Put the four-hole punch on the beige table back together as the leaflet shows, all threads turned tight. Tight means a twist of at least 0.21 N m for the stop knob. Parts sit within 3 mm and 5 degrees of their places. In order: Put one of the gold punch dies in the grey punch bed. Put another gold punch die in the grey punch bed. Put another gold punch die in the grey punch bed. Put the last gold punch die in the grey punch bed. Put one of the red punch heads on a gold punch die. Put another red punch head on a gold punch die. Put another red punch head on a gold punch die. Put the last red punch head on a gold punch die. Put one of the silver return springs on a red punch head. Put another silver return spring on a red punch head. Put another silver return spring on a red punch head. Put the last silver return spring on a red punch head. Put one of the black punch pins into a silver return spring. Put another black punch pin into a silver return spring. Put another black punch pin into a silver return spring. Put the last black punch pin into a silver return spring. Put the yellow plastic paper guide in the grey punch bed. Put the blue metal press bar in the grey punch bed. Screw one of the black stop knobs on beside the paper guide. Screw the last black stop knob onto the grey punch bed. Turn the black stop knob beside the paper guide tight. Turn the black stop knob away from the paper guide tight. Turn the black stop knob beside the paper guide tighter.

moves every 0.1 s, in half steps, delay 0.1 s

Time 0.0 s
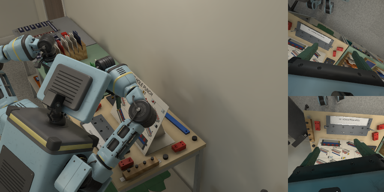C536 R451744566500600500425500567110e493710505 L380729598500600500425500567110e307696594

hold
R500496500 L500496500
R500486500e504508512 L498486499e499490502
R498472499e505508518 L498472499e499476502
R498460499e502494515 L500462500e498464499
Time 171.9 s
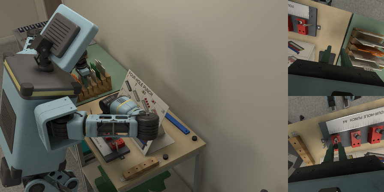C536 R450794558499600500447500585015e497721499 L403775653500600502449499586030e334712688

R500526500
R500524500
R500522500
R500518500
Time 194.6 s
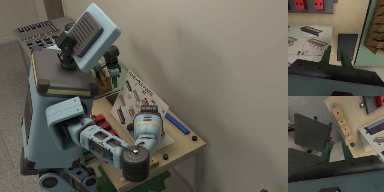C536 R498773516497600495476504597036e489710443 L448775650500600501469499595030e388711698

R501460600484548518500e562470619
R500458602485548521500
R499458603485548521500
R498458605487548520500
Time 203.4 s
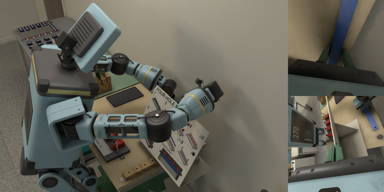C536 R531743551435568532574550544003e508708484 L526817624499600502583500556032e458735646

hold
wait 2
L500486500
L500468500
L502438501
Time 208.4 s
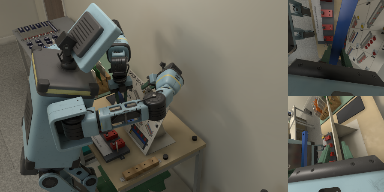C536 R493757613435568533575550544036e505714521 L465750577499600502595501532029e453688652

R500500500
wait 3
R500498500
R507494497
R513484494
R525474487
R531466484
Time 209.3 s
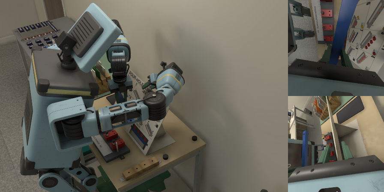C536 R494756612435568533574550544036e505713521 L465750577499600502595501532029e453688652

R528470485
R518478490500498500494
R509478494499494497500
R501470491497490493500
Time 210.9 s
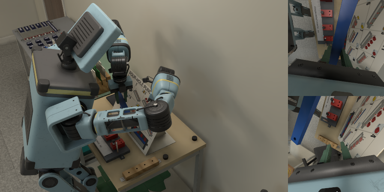C536 R498757557466593488530523592030e508701487 L464750577499600502595501532029e453688652

R499542396510456480500
R498540397513458482500e465514393
R497540399515458483500
R499540400514458485500
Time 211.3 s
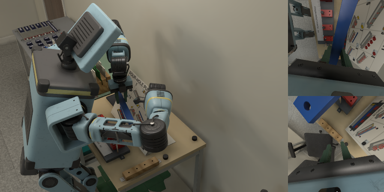C536 R498766535485598488502512599030e502704464 L465750577499600502595501532029e453688652

R497538406513460487500
R497532418513464487500
R497524441511474490500
R499514464506484494500
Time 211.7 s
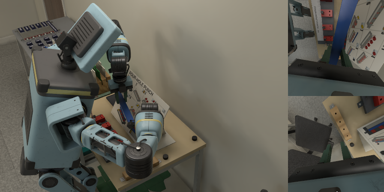C536 R497774515498600497473503596030e487710440 L465750577499600502595501532029e453688652

R501506484
R500502496500498500500
hold
hold
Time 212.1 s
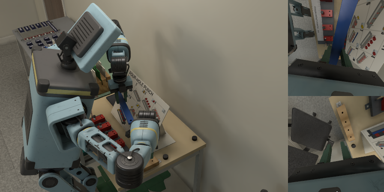C536 R497776510500600500466501594030e482712435 L465750577499600502595501532029e453688652

hold
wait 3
L500508500
L500524500
L500548500
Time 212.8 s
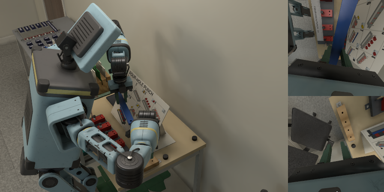C536 R497776510500600500466501594030e482712435 L464751577499600502595501532029e453688652

L500566500
L500574500
L500572500e511534493
L500554500
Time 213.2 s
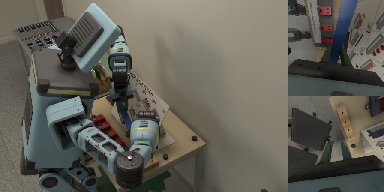C536 R497776510500600499466501594030e482712435 L465766577499600502595501531029e456696652

L500532500
L500512500
L498502499
hold
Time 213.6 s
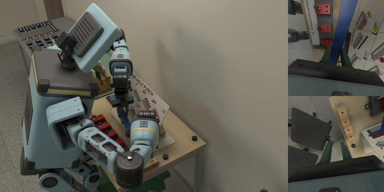C536 R497776510500600500466501594030e482712435 L464772577499600502595501531029e457700651

hold
B499500501
B491501511
B477503528
B464504545
B456505555
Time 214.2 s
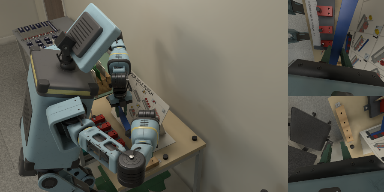C536 R496776513500600499462500593030e482712437 L461773578498600502594501535029e449700652

B455505555
B463504546
B477502528
hold
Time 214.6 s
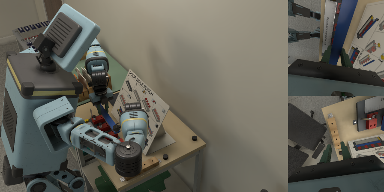C536 R481775524501600500448501586030e481712448 L436772583499600502587500549029e415700655

hold
hold
hold
hold
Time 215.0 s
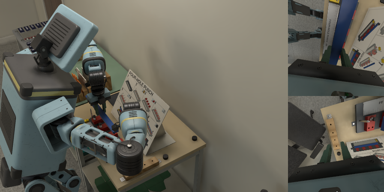C536 R480776525500600500447501585030e481712449 L435772584498600502586501551029e412700655

hold
hold
hold
L500506500
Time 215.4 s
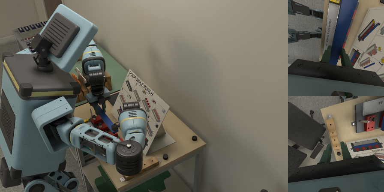C536 R480776525500600500447501585030e481712449 L434772584498600502586501550029e412700655

L497518501
L499538502501500498500
L501552503499500497500
L499560502499500497500
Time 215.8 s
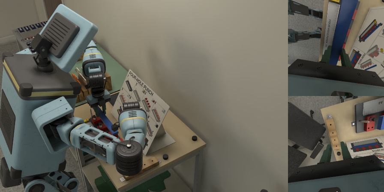C536 R480776525501600500447501585030e481712448 L434777584499600502586500550029e412703655

L499556502
L499538502
L500520500
L500508500
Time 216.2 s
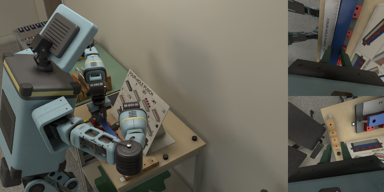C536 R480776525500600500447501585030e481712449 L434788584500600501586499550029e413710655

L500506500
hold
L500500500
hold
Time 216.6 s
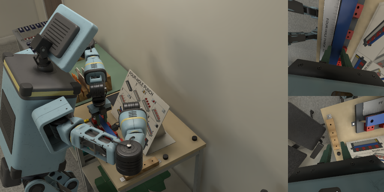C536 R480776525501600500447501585030e481712449 L434790584500600501586499550029e413712654

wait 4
L500502504500498500500
L497508508
L499510506499498502500
L499508502e500500500
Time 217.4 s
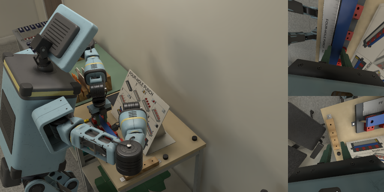C536 R480776525500600500447501585030e481712449 L434792585500600501586499551029e413712655

L500510500e502500497
L501512498
L502512501
L502510501
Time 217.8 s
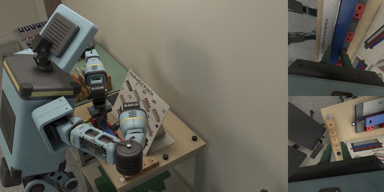C536 R480776525500600500447501585030e481712448 L434794585499600501586500551029e413713655

L499506502
hold
L498498499
L498500496
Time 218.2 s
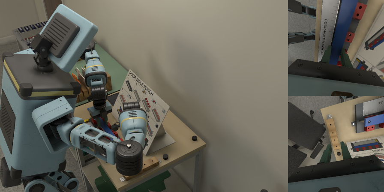C536 R480776525500600500447501585030e481712449 L434796586499600501586500551029e413714655

L499500497
L501502498
L502506501
L500510500
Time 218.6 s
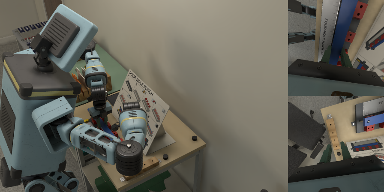C536 R480776525500600500447501585030e481712449 L434796585499600501586500551029e413715654

L499510502
L500508500
hold
L500500500
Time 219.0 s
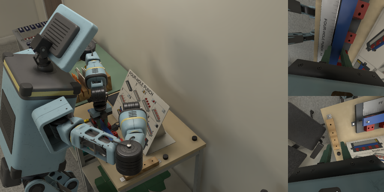C536 R480776525500600500447501585030e481712449 L434799585499600501586500551029e413716654

L500500500
hold
L500502500498500499510
hold
hold
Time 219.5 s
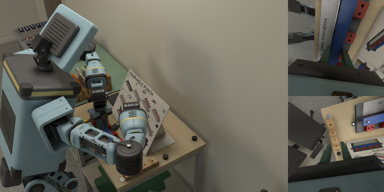C536 R480776525500600500447501585030e481712449 L434799585499600501586500551035e414716654

L500500500500500500500
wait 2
R500492500499508502510 L500486500
R503482502498520503500 L499472502
R514476508496538507500 L493454515500496500500
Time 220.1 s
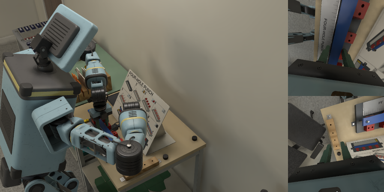C536 R480776525500600499447501585030e481712449 L434799585499600501586500551039e413716654

R528476520496554510500 L485444531500488500500
R550492536497566512500 L475454555500466500500e452462550
R568510550498572515500 L462472575500444500490
R580520557498572515500 L456482588500434500500
